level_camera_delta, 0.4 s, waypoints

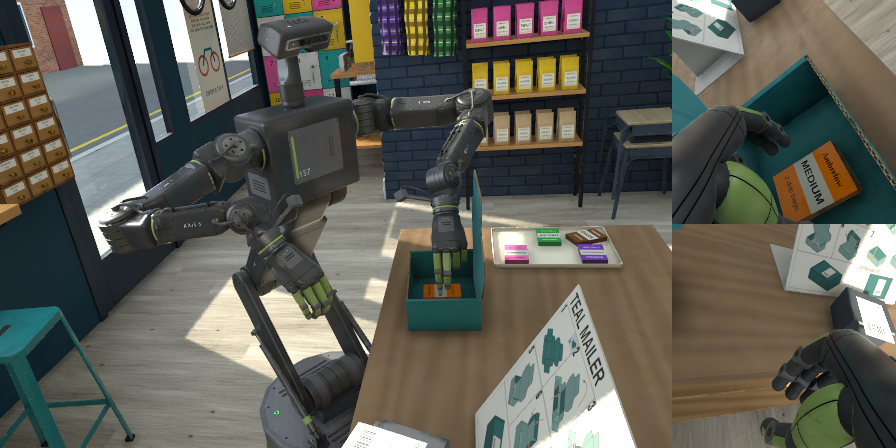R -106 566 924, 14 98 15, 70 1 -72, 26, tips 15 27 125, 21 67 126, 4 67 126, -12 67 121, -27 70 109. L 173 632 1096, 1 100 0, 14 0 99, 72, tips 15 -3 124, 24 -90 126, 6 -90 125, -10 -40 66, -22 -40 59. Base. Camera 1523, -5 40 92, 99 12 0

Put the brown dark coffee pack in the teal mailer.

R500500500500500500499t500500500i500500500m500500500r500501500l500500500 L504460560501503500501t500501500i500499500m500499500r500500500l501500501 B500500500
